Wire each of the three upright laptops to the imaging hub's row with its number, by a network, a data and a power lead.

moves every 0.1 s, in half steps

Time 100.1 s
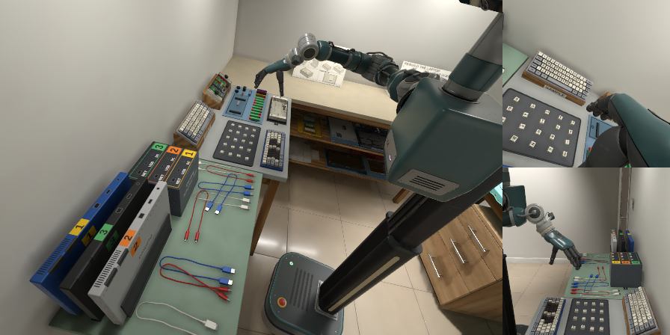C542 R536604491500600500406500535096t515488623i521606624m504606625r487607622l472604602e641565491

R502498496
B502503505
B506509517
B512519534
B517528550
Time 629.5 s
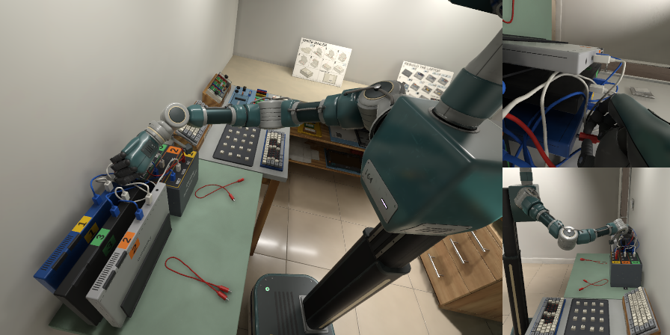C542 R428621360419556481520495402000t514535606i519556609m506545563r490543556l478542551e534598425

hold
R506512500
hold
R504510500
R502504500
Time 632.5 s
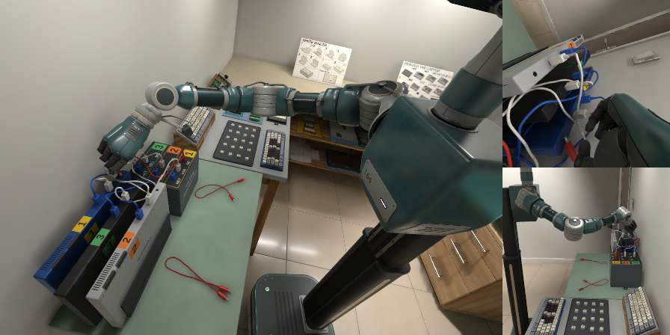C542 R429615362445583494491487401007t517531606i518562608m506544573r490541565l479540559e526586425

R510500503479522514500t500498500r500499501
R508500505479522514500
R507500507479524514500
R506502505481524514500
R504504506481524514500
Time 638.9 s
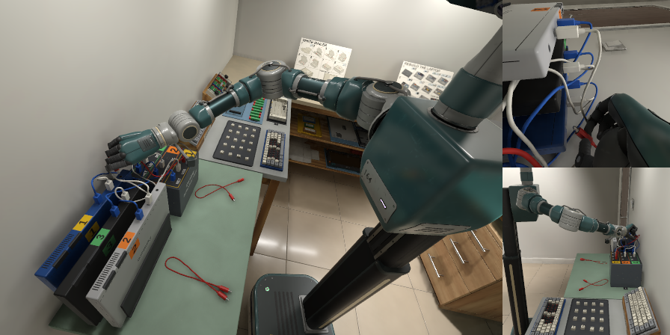C542 R423617365417555492484462409002t517534606i519556608m507545565r490542558l478541552e529570435

R509496483525480512500
R507496487525480512500
R507500487525480512500
R505498488525478512500
R505500488525478512500
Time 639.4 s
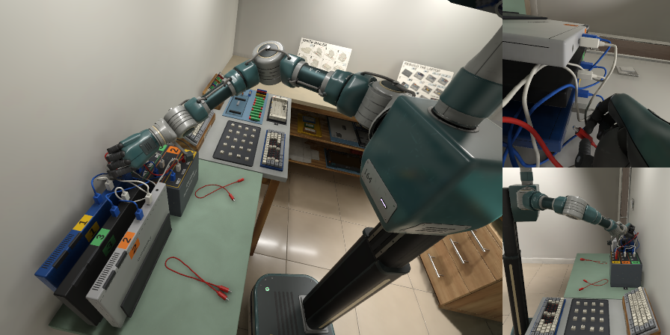C542 R424617362413547488505483402002t517534606i519556608m507545565r490542558l478541552e524557431

R503500488525480514500
R503504490525480514500
R503506490523480512500
R501504492515488507500
hold
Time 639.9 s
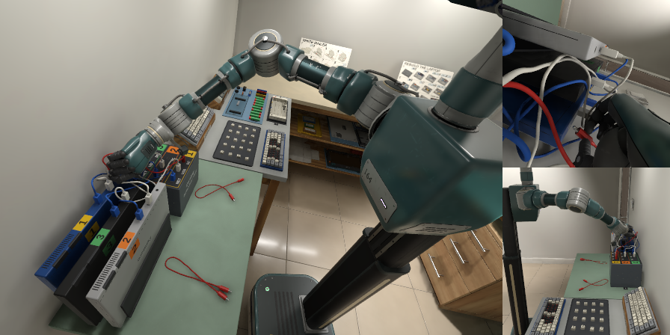C542 R424617359410541482522504402002t518534606i519556608m507545565r490542558l478541552e520551426

R504502496t500505498i500495498
Ri501495498m500500499r500501499l500501499
Rt500506497i501494497m500500498
Rt501508496i501493496r500501498
R500502498t501509496i501492496
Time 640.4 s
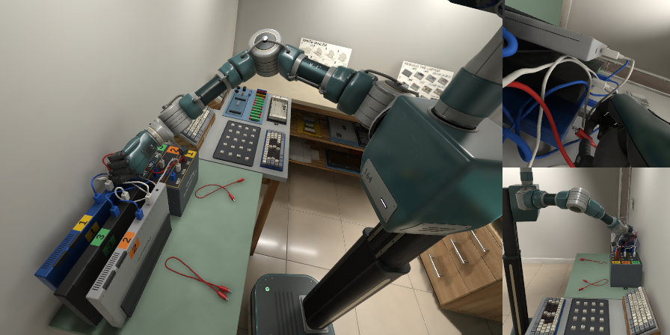C542 R424617359411541482522504402002t517534607i519556608m507545563r490543557l478542552e520551426

R498506498
R500508498i502492496
R502506498
R504506498
R504506498
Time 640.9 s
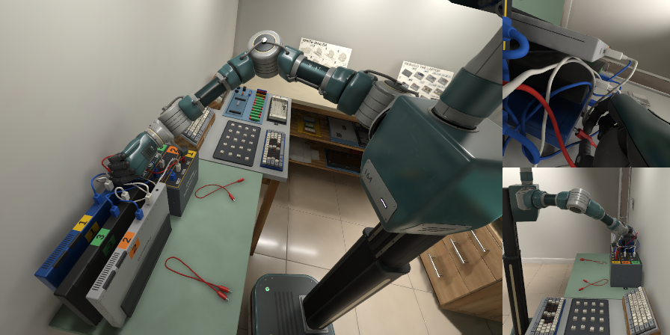C542 R424619359411541482522504402001t517534607i520555608m507545563r490543556l478542551e520552426

hold
R504504498
hold
hold
hold
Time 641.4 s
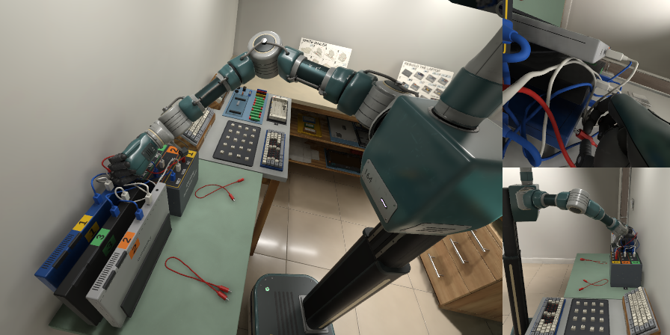C542 R424619359411541482522504402001t516534607i520555608m507545563r490543556l478542551e520552426

R506504500502500498500
R508504499504500494500m500500499l500500499
R510504501503500492500t502508496i500493496
R512504501503502490500
R512502503503502490500t503507497e500488498
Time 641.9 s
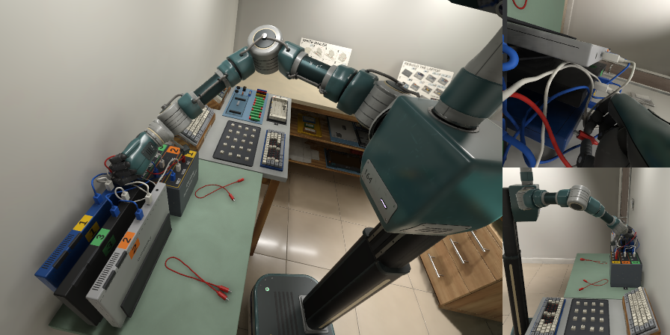C542 R425619359413547483522505402001t515535606i518556609m507545562r490543556l478542550e519548425

R512502503503500490500e500490498
R512504503501500490500
R512504501501500492500
R508504501502500494500
hold
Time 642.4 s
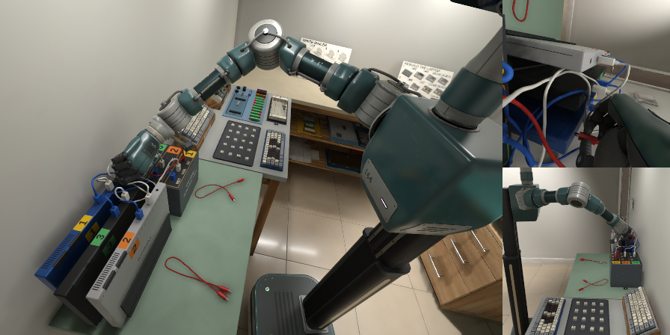C542 R427620360417553483522504403001t516535606i518556609m507545562r490543556l478542550e519545424

hold
hold
R506504500t502511495i502490494m500500501r500500501l501500501
R506504502t503516491i503485490e505516510
Rt503517491e505516510
R504506502r500500499
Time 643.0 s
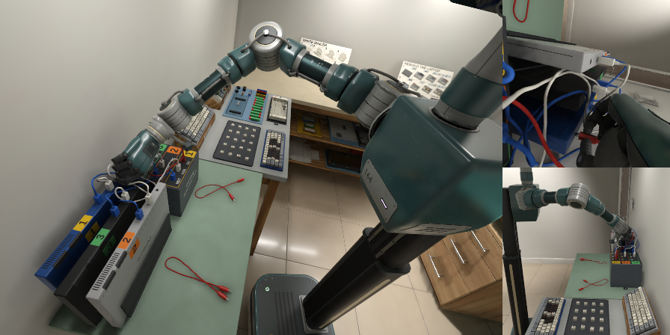C542 R427620360417553483522504403000t516535606i519556609m507545563r490543557l478542551e520546425

Ri503484489
R502506500
R504508500
hold
R508508499
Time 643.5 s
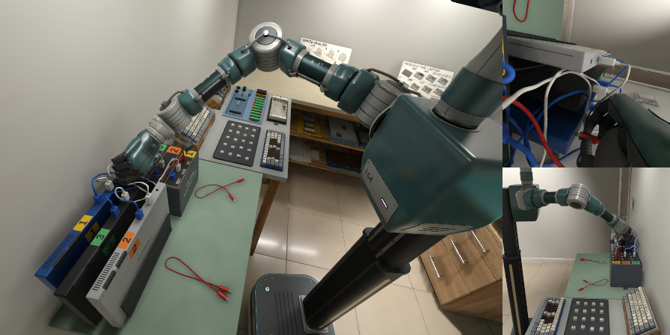C542 R427620360417553483522504403000t516535606i519556609m507545563r490543556l478542551e520546425

hold
R506508502
R506510504
hold
R504510502
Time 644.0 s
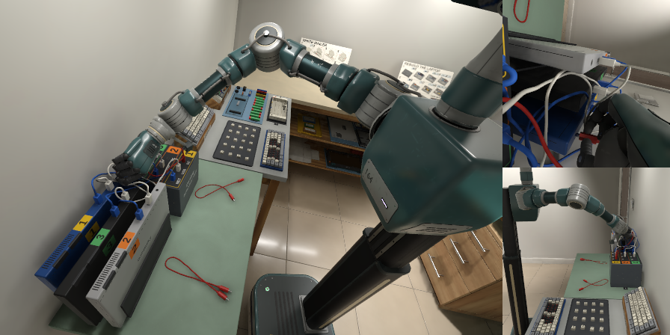C542 R428620360417553483522504403000t515535606i519556609m507545563r490543556l478542551e520547425

hold
hold
hold
R502508502
R502508504
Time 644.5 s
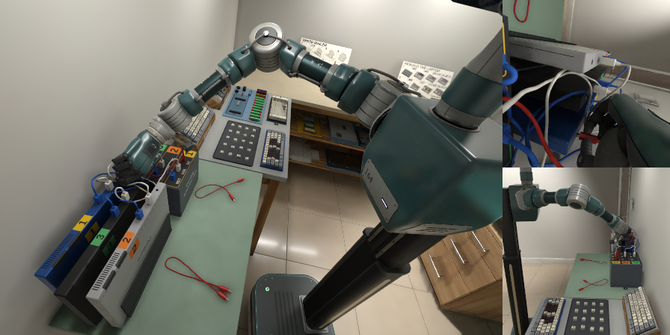C542 R427620360417553483522504403000t515535606i519556609m507545563r490543556l478542551e520547425

R502508506
hold
R504510506
R506510505502502500500
R505510508
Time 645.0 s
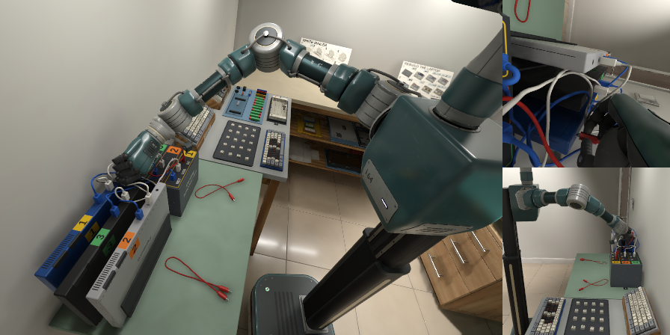C542 R427620361417553483522504403000t515536606i518556609m507545563r490543556l478542551e520547425

hold
hold
R504510506
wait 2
R504510506496500498500t504517490i504482487m500500499
R505510508490500497500
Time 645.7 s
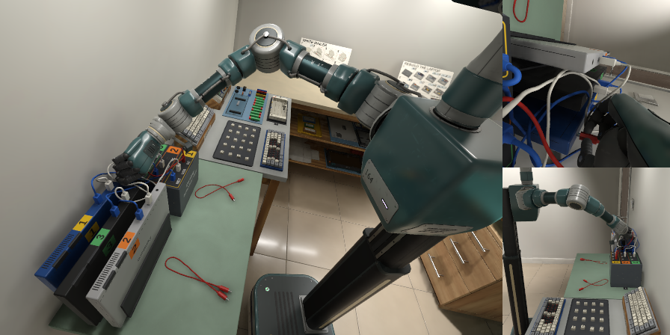C542 R427620361417552482522502403000t515536606i518556609m507545563r490543556l478542551e520548426

R503510508486502497500e507534513
R502510506488502497500e507538513
R504512506490500497500e505528508
R504512504492500497500
R504514504494500496500
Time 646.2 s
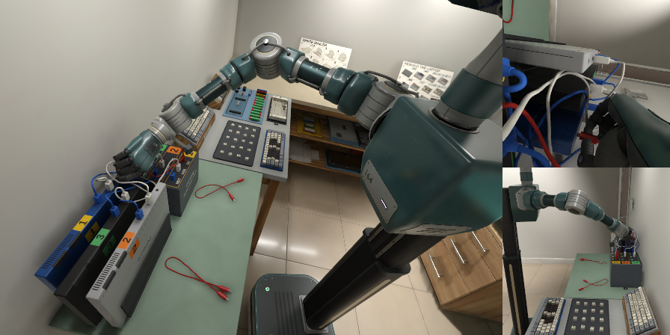C542 R427621361418552476522491403000t515536606i518556609m507545562r490543556l478542551e521553428

R504514504496500498500
R504514502498500498500
hold
hold
R506514502t506520488i505479485
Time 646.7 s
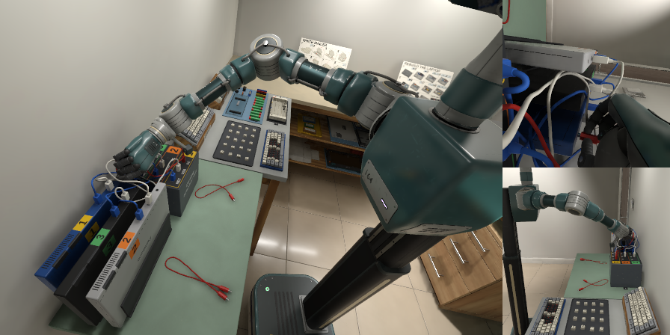C542 R427621361418552475522489403000t515536606i518556609m507545562r490543556l478542551e521554428

R506514500t506522486i506478483
R506518502t506522485i506477482
R506520502t506523485
R504522502
R504522502500502498500
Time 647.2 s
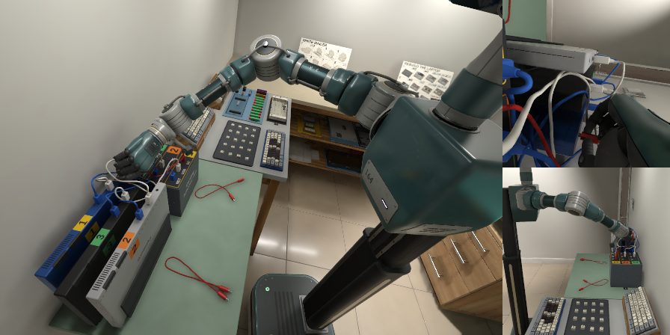C542 R427621361418552475522488403000t514536606i518557610m507545562r490543556l478542551e521555428

R504524504498500498500
R506524504
hold
R506518502
R504516502
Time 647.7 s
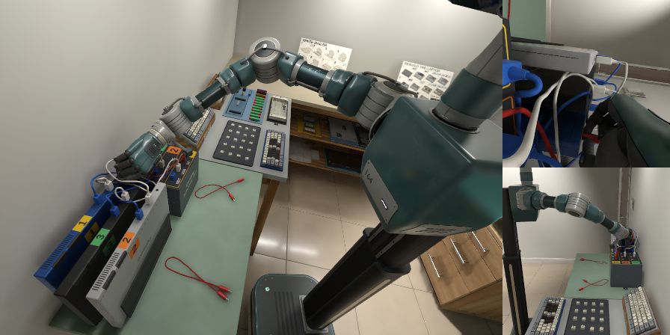C542 R427623361418552474523487403000t513537606i518557610m507545562r490543556l478542551e521556428

hold
R504510504
R504504504504502500500
hold
hold
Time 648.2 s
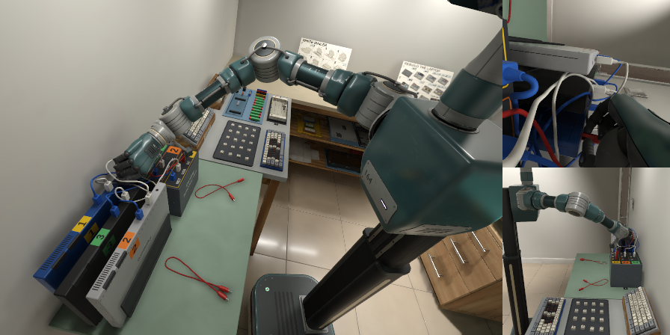C542 R427622361418552475522488403000t513537606i518557610m507545562r490543556l478542551e521555428

R504500502
R504496498t506516490i504482487m500500503r500499502l500499501
Rt505505497i502495494m500499506r500499504l501498503
R506494498t504496501i500505498m500498509r500497507l501498507
R512490501t503495501i499506498m499499509r500498507
R520482502t502494501i499506500
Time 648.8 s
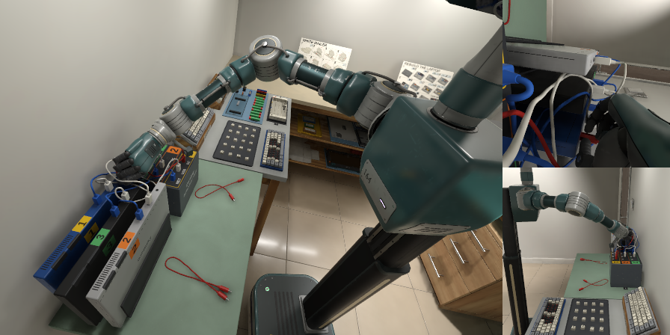C542 R428622361418552476522488403003t517534607i519560607m506543572r490540563l479539557e522555429

R529474506t500497500i499503500m500500502l500500502
R535466509m500500501r500500502
R539456511t500501499i500499500
R539450509
R526466504
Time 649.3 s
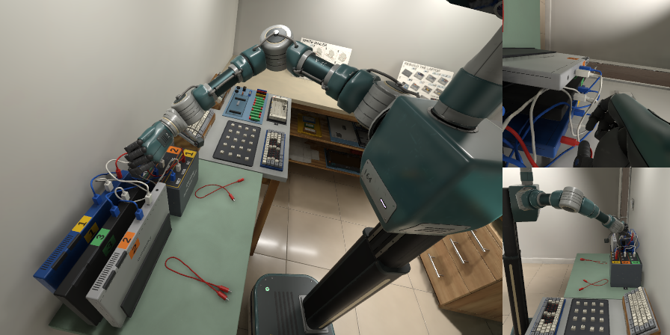C542 R436613363418552476522488403007t518531606i518563608m506543574r490540566l479539559e529548437

R512488499
hold
hold
hold
hold
